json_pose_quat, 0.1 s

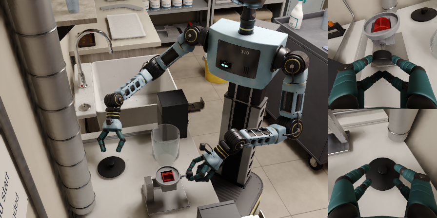R 630 -328 87, 63 39 -67, 52 -85 0, 49, tips 19 -33 131, 19 33 131, -19 33 131, -19 -33 131. L 576 63 103, 67 -42 -61, -67 -70 -25, 34, tips 18 25 130, 19 -26 131, -19 -5 125, -19 6 125. Base. Camera 1352 456 1131, -65 -44 -62, -56 83 -1
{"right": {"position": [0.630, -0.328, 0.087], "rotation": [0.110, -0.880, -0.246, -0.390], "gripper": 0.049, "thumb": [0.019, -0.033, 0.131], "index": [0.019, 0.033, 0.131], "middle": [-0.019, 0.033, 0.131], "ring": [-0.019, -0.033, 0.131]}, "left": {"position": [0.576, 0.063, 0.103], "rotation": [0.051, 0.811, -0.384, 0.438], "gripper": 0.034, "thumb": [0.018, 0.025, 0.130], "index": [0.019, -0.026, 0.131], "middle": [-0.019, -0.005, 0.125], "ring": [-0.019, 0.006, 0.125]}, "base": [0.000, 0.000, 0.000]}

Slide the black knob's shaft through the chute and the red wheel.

{"left": {"position": [0.588, 0.050, 0.104], "gripper": 0.019, "thumb": [0.018, 0.004, 0.123], "index": [0.019, 0.007, 0.116], "middle": [-0.019, 0.005, 0.119], "ring": [-0.019, -0.005, 0.119]}}
